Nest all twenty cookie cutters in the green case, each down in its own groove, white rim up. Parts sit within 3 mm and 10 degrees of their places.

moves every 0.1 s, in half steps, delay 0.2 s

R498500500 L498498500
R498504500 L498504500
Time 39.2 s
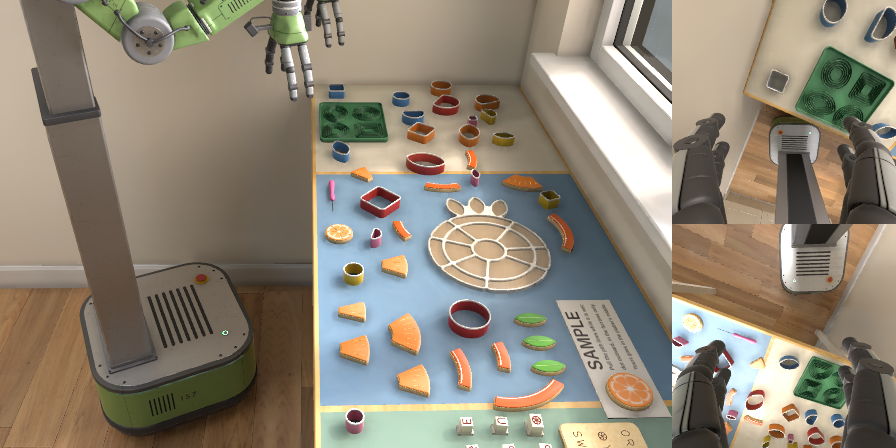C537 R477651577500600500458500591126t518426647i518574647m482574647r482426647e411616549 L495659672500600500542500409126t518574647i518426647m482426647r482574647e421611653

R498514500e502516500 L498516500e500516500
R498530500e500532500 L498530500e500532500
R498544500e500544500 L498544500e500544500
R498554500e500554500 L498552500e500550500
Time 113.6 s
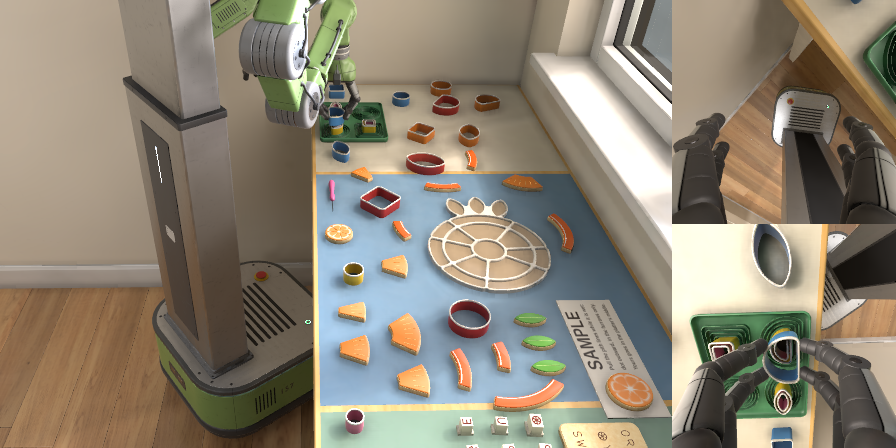C537 R503694623500600500400500497033t519475647i518524646m482525646r482475647e481654553 L457692664500600500570500428126t518574647i518426647m482426647r482574647e395651623

hold
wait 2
R502502500500502500500
R504504501500504498500
R504508501
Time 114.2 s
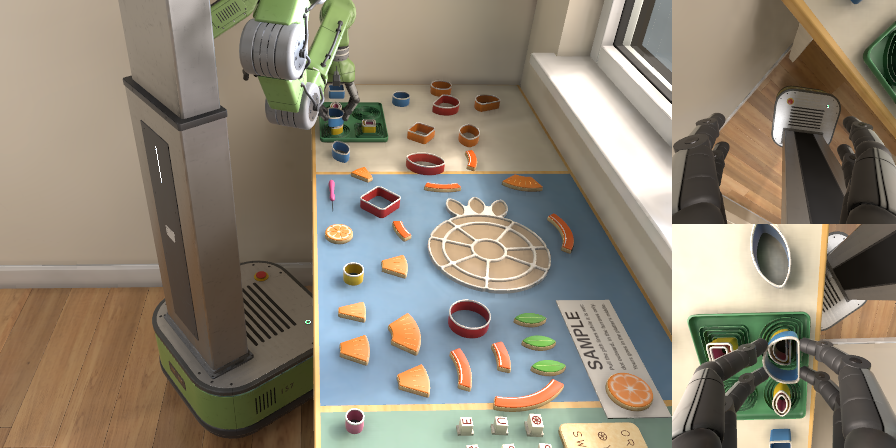C537 R503694623500600500400499497033t519475647i518524646m482525646r482475647e481654554 L457692664500600500570500428126t518574647i518426647m482426647r482574647e395650623

R502512500
R500520500
R500524498
R500522500
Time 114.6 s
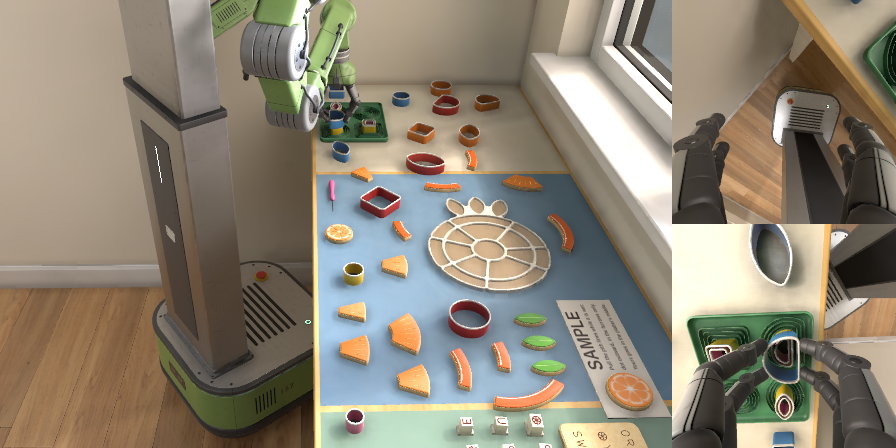C537 R504697623500600500400500499033t519475647i518524646m482525646r482475647e481656553 L457692664500600500570500428126t518574647i518426647m482426647r482574647e395650623

R500516500
R500510500
R500506500
R500502500
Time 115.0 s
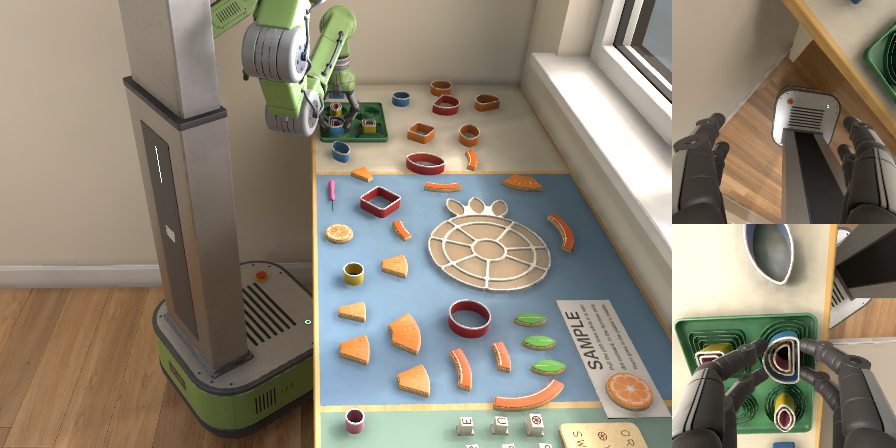C537 R504701623500600500400500498033t519475647i518524646m482525646r482475647e481658553 L457692664500600500570500428126t518574647i518426647m482426647r482574647e395650623

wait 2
R500502500t500501500i500498500m500498500r500503500
R500504500t500499500i500499500m500499500r500501500
Ri500501500m500501500r500499500
Rt500498500i500502500m500502500r500498500
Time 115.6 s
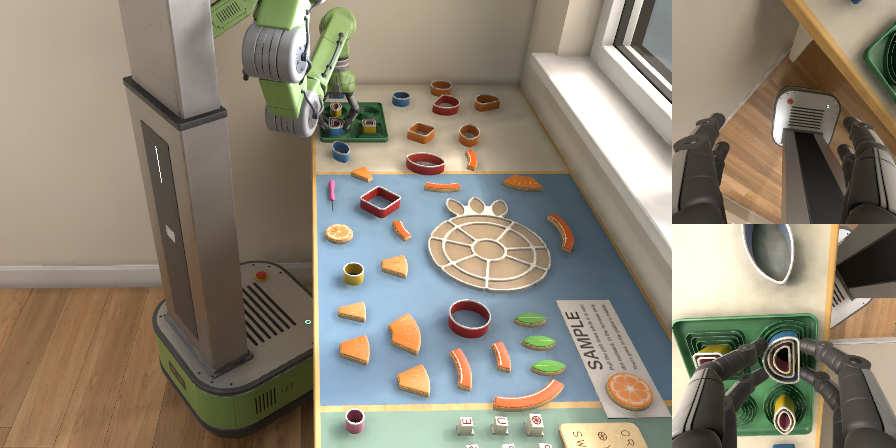C537 R504701623500600500400500499034t519475647i518524647m482525647r482474647e481658553 L457692664500600500570500428126t518574647i518426647m482426647r482574647e395651623

R500498498t500498500i500503500m500503500r500497500
R500494498t500497500i500503500m500503500r500497500
R500482500t500492500i500509500m500508500r500492500
R498470498t500491500i500510500m500509500r500492500
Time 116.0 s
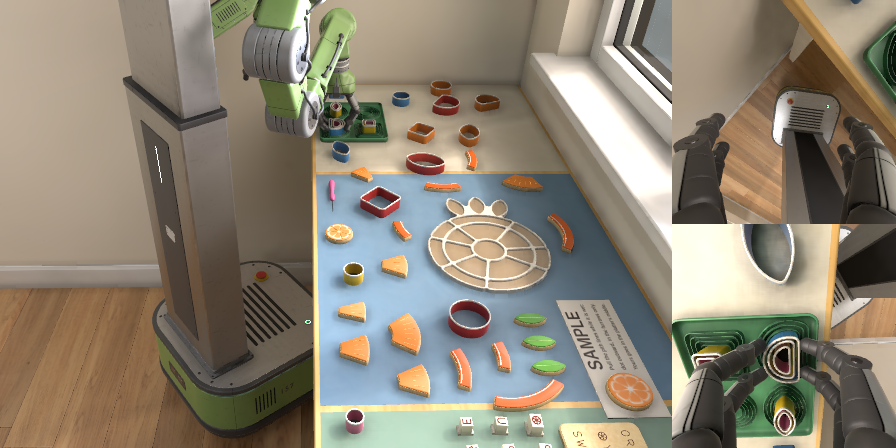C537 R504701623500600500400500498038t519472647i518526647m482527647r482472647e480658553 L457692664500600500570500428126t518574647i518426647m482426647r482574647e395650623

R500470490500496500500m500507500
R503480478500492500500
R503488460500486500500
R505492444500480500500
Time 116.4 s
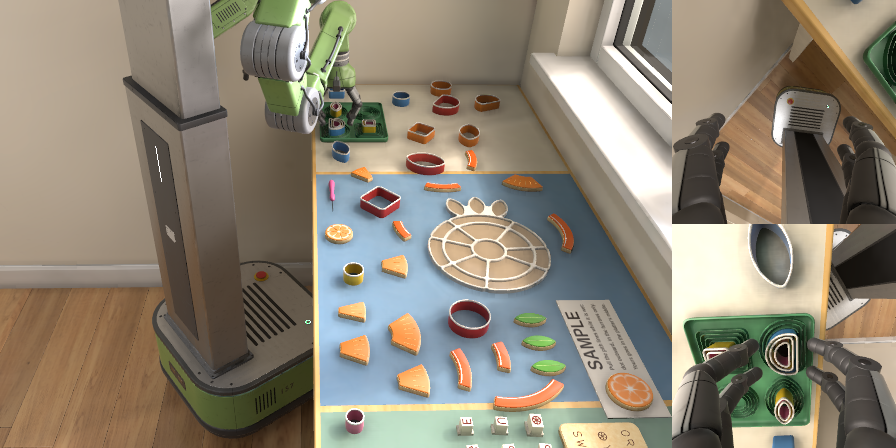C537 R504696622500600500400500497056t519464647i518536647m482536647r482464647e480655551 L457692664500600500570500428126t518574647i518426647m482426647r482574647e395651623

R505494425500478500500
R507498415500478500500e452486442
R506504421500478500500
R505512433498478500500
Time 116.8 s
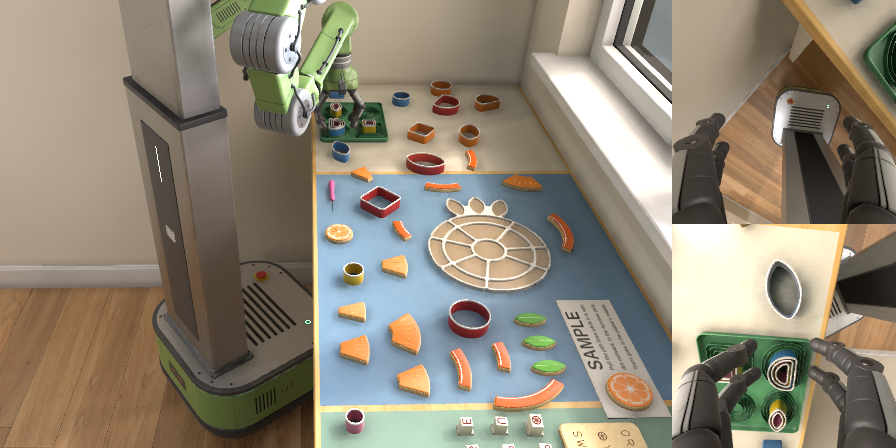C537 R505694609500600501402500483058t519463647i518536647m482536647r482464647e472652540 L457692664500600500570500428126t518574647i518426647m482426647r482574647e395651623

R505516452498482500500
R503518468498488500500
R502512484498492500500
R501508494
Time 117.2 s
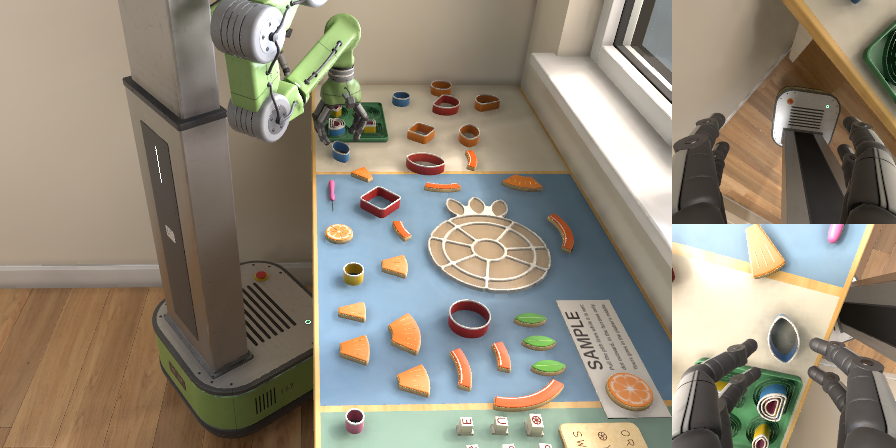C537 R506697596500600501405500469058t519463647i518537647m482536647r482464647e463650534 L457692664500600500570500428126t518574647i518426647m482426647r482574647e395651623

R500504498
Re502540509
hold
hold
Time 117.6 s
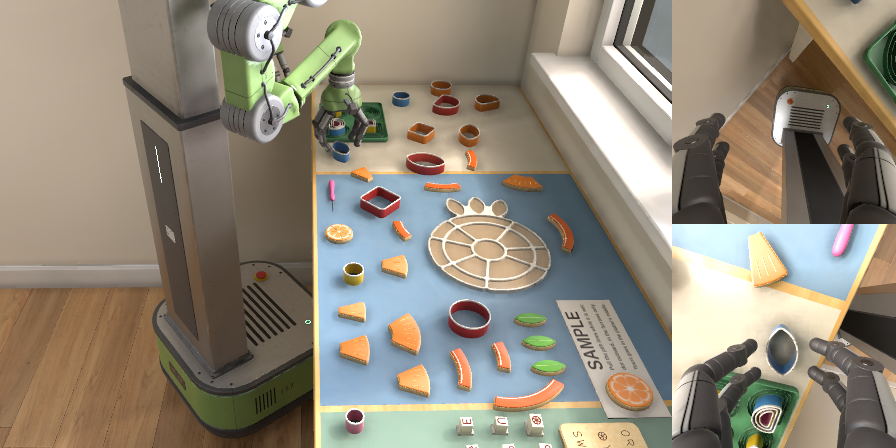C537 R506698595500600500406500466058t519463647i518537647m482536647r482464647e462650533 L457692664500600500570500428126t518574647i518426647m482426647r482574647e395651623

R502516500t499506500i500494500m500494500r500506500e499518504 Le500498500
R504530501t499511500i500489500m500489500r500512500e499530506 Le500496500
R504526501t500512500i500488500m500488500r500513500e499526506 Le500496500
R502512500500498500500t500502499i500497499m500497499r500503499e499512504
Rt500504499i500494499m500495499r500505498
